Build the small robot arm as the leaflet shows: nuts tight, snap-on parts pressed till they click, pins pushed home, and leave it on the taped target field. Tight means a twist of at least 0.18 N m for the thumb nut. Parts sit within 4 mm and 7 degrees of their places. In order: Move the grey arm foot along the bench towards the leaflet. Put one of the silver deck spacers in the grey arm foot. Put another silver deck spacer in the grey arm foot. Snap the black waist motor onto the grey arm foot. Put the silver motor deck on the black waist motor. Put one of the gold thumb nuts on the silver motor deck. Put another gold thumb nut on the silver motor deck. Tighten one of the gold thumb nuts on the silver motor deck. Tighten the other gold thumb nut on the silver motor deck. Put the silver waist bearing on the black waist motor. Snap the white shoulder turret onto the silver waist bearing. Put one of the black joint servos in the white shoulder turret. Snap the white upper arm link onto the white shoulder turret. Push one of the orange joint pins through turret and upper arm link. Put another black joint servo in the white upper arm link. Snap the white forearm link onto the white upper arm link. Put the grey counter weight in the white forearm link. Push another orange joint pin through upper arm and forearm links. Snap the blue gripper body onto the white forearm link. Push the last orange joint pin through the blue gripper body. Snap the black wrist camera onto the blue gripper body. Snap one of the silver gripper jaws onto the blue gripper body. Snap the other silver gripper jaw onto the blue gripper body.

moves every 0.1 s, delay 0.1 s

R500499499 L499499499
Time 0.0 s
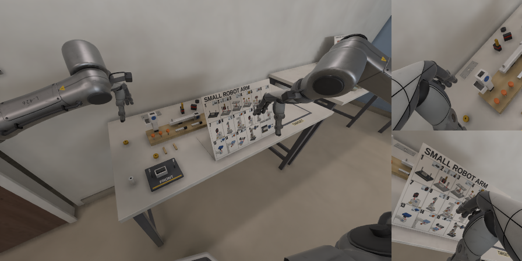C541 R563578352500600500480500598104t509490633i525612635m507613635r489613631e643553290 L431576370500600500520500402104t509510633i525388635m507387635r489387631e369554292

R499497499 L499497499
R499490499e499493502 L500491499e501492501
R499482498e499484502 L500482498e501484501
R500474498e499477501 L500474498e501477501
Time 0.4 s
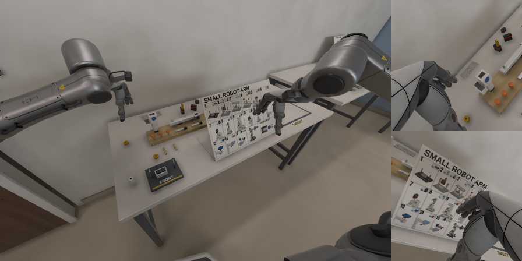C541 R563577352500600500480500598104t509490633i525612635m507613635r489613631e642554290 L431576370500600500520500402104t509510633i525388635m507387635r489387631e369555292

R500471498e499475503 L499471498e501475501
R500470499e499475503 L499471499e501474501
R499473499e499476503 L499473499e501475501
R499476499e499478502 L499476499e501477501
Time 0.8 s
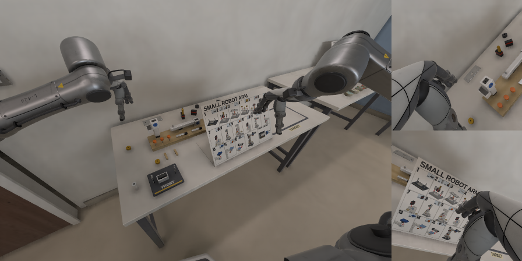C541 R563576352500600500480500598104t509490633i525612635m507613635r489613631e642553291 L431575370500600500520500402104t509510633i525388635m507387635r489387631e369554292

R500477499e499478502 L499477499e500478500
R500480498e499482501 L499481499e501481500
R500488498e500487501 L500487498e500487500
hold
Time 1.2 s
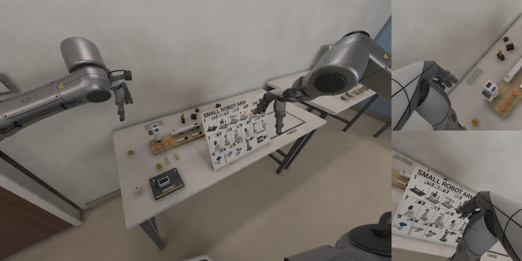C541 R563577352500600500480500598104t509490633i525612635m507613635r489613631e642553291 L431575370500600500520500402104t509510633i525388635m507387635r489387631e369554292

R499499499 L499500499
R499498499
hold
hold
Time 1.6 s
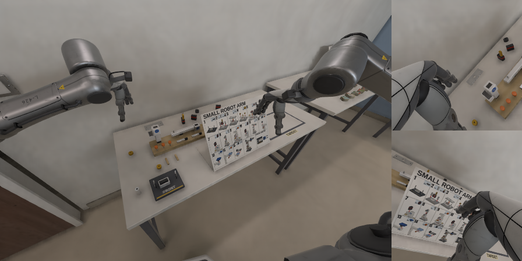C541 R563577352500600500480500598104t509490633i525612635m507613635r489613631e643552290 L431576370500600500520500402104t509510633i525388635m507387635r489387631e369553292

L500498498e498489498
Le494474494
Le493462491
Le496457491
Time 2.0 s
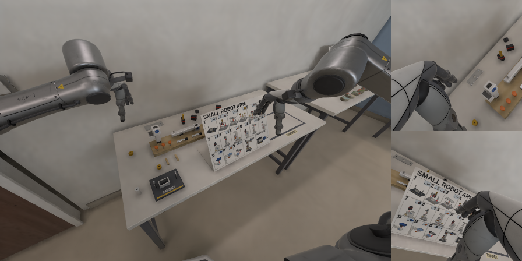C541 R563577352500600500480500598104t509490633i525612635m507613635r489613631e643552290 L431576370500600500520500402104t509510633i525388635m507387635r489387631e368549291

Le499456491
Le501458491
Le503460491
Le505462492
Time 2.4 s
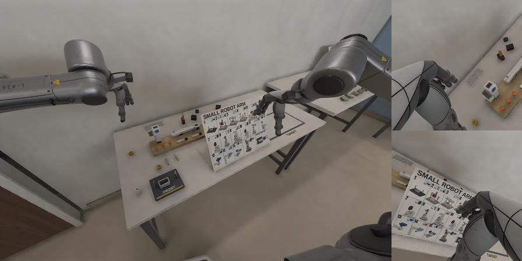C541 R563578352500600500480500598104t509490633i525612635m507613635r489613631e643552290 L431576370500600500520500402104t509510633i525388635m507387635r489387631e367531287

Le508465494
Le506477496
hold
hold
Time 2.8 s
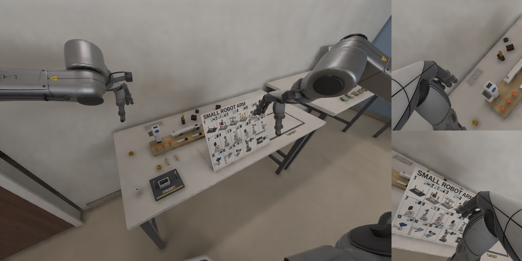C541 R563577352500600500480500598104t509490633i525612635m507613635r489613631e642552290 L431576370500600500520500402104t509510633i525388635m507387635r489387631e369517284

hold
hold
Lr500504501
Lr499525499
Li501500500r499561478
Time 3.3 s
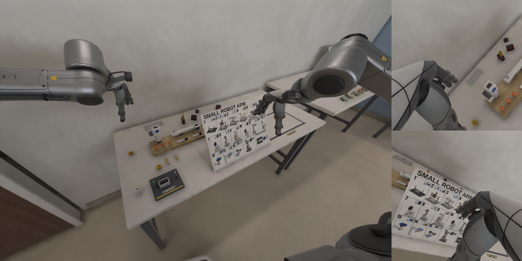C541 R563577352500600500480500598104t509490633i525612635m507613635r489613631e643552290 L431576370500600500520500402104t509510633i525388635m507387635r489388631e369517284

Lr500563450
Lr502539445
Lr502510463
Lr501501489
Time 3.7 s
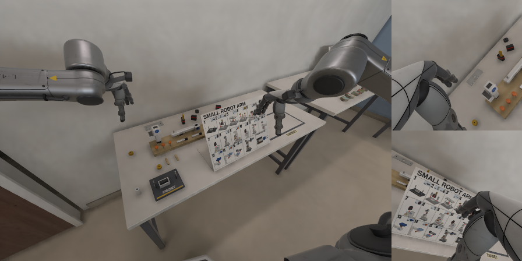C541 R563577352500600500480500598104t509490633i525612635m507613635r489613631e643552290 L431576370500600500520500402104t509510633i526388635m507387635r489457586e369517284

Lr500499496
R499496500 L502502498t501496501i500503501m500502500
R499487502 L510508497500499500500t501492501i500507501m500506500
R498476505 L520516494501497500500t502490500i500510500m500509500r500500499
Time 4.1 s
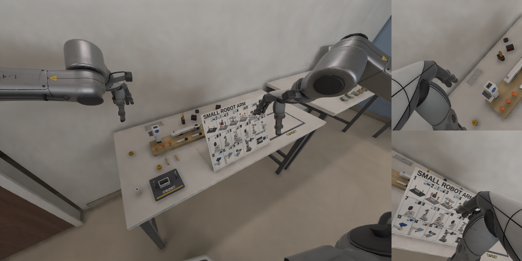C541 R563577352500600500480500598104t509490633i525612635m507613635r489613631e642552290 L431576370500600500520500402104t509509633i526388635m507388635r489456572e369517284

R498466508 L527524486501496500500t502490500i500510500m500511500
R497462510 L529531477501495500500t502490500i500509499m500511500
R497462509 L530534470500494500500t502490500i500509500m500511500e512513519
R497466508 L529536466500493500500t502490500i500510500m500511500e515515521
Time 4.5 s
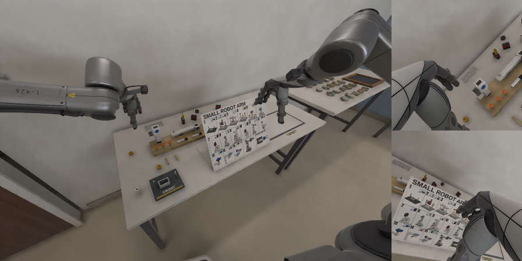C541 R562565356500600499480501598104t509490633i525612635m507613635r489613631e639548296 L441585365500600501525501403079t511496634i526401636m506400635r489456572e373521290

R498473506 L528537463501493500500t502490500i500511500m500511500e516518522
R498481504 L527537463501493500500t502490500i500511500m500511500
R499489501 L526538463500493500500t501495500i500506500m500507500
L524540465500493500500t500489499i499505500m500506499r500500498
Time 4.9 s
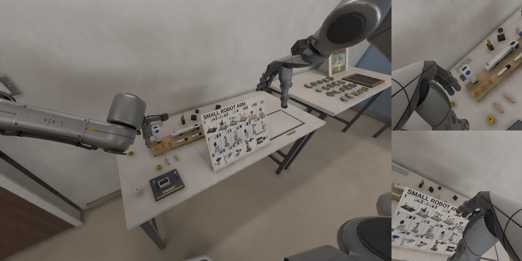C541 R561554359500600499480501598104t509490633i525612635m507613635r489613631e636544302 L453601351500600502535502406053t513484634i526415635m506414635r489456571e379528299

L522542469500494500500t500501500i500502500m500501500r500501500e527533524
L518543474500494500500t500499500i500503500m500503500r500500501
L512540482500495501500t500497500i500503500m500502500r500500501
L506536490500497500500t502479496i499510498m500510497r500499498
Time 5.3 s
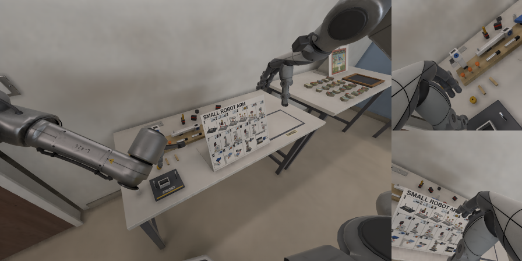C541 R561554359500600500480500598104t509490633i525612635m507613635r489613631e635544302 L462618338499600503544503410044t514480634i525419636m506419635r489457571e389542309

L501529496500499500500t500500501i500501500m500501500r500500499
L499521498t499505501e504514502
L499510498i501495501r500500501
L500502499m500498501r500500501
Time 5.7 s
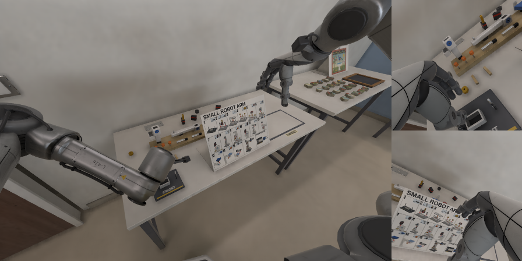C541 R561554359500600500480500598104t509490633i525612635m507613635r489613631e635544302 L464631336499600503546503411035t515474634i525423635m506423635r489457570e393553311

hold
hold
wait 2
R498498498 L499498498
hold
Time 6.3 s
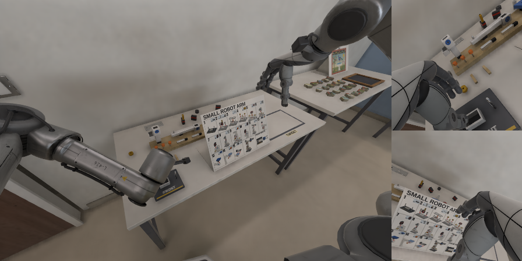C541 R561554359500600500480500598104t509490633i525612635m507613635r489613631e635544302 L464631336499600503546503411041t514478634i526421635m506421636r489457571e393553311

hold
R499499498
L499499499
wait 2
R496499498500500502500
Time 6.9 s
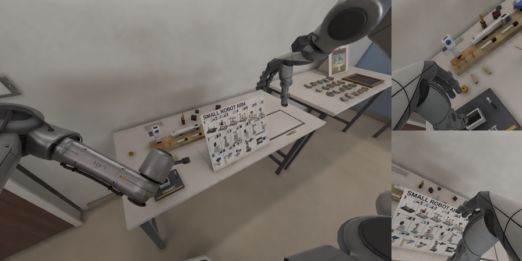C541 R561553359500600500480500598104t509490633i525612635m507613635r489613631e635544302 L464631336499600503546503411041t514478634i526421635m506421636r489457571e392552311

R492500497499499504500
R488501496497498507500e499504502
R484501496495498510500e499504502
R480500495494497513500e500502500
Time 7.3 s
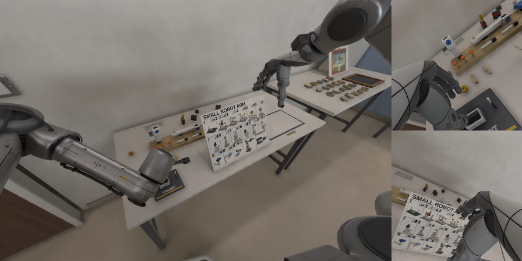C541 R557554358493600497478502598104t509490633i525612635m507613635r489613631e635545303 L464631336499600503546503411041t514478634i526421635m506421636r489457571e392552311

R475499494493497517500e500504500
R473496493491498521500e501503498
R470493493488500524500e501504499
R470487495487501527500e501505499
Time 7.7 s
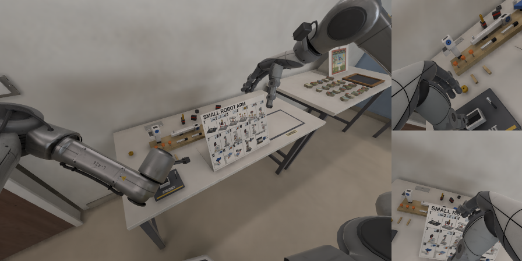C541 R546553356469594485474507596104t509490633i525612635m506613635r489613631e636545302 L464631336499600503546503411041t514478634i526421635m506421636r489457571e392552311

R469481498485503531500e501507499
R472475503482506535500e502507497
R476468509479509537500e502505497
R483462519477512540500e502506497
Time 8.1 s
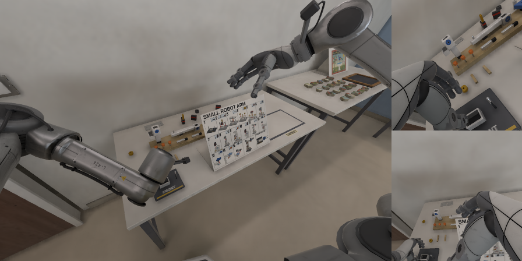C541 R533544355432566469474518595104t509490633i525612635m506613635r489613631e636547301 L464631336499600503546503411041t514478634i526421635m506421636r489457571e392552311

R493459530475516542500e504507495
R506458545472520544500e503509496
R522461559469525545500e502509496
R539468573465529548500e503509496 Le499501500
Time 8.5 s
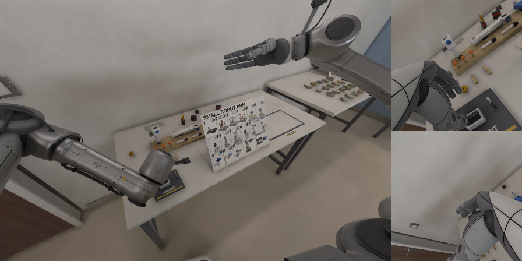C541 R531525370403506475479539590104t509490633i525612635m506613635r489613631e637549300 L464631336499600503546503411041t514478634i526421635m506421636r489457571e393552311

R555478582459532551500e503509497
R564491580453532555500e501512499
R559502567450527558500
R544509549452520559500
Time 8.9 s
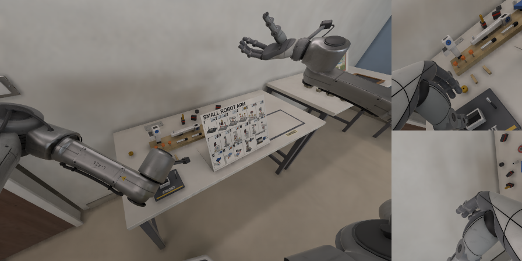C541 R554515405426441532472571565104t509490633i525612635m506613635r489613631e638552298 L464631336499600503546503411041t514478634i526421635m506421636r489457571e392552311

R526512534456513557500
R512513523459508556500
R498513516462505555500e489512516
R486513509463503555500e487510518
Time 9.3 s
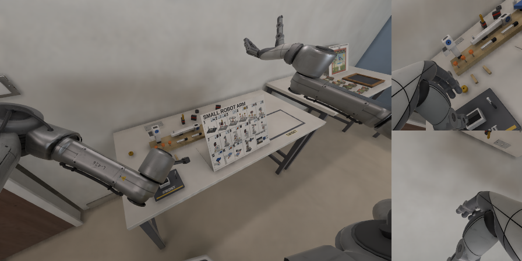C541 R567520421485441579424558529104t509490633i525612635m506613635r489613631e636557301 L464631336499600503546503411041t514478634i526421635m506421636r489457571e392552311

R477512503464501554500e485509520
R470514498465500553500e484509520
R467517496463501553500e483505521
R474523500459505551500e482499522
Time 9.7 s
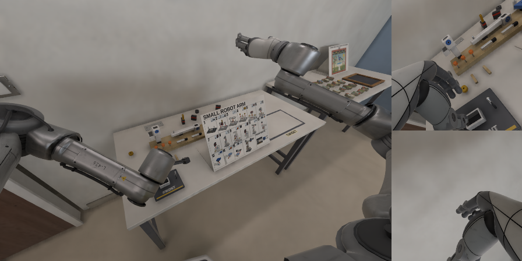C541 R559529423515491598401499515104t509490633i525612635m506613635r489613631e631561308 L464631336499600503546503411041t514478634i526421635m506421636r489457571e392552311

R494533509457510540500e485490519
R519539516460513523500e491484512
R537540516465513509500e496477507
R542537508468509503500e499477503
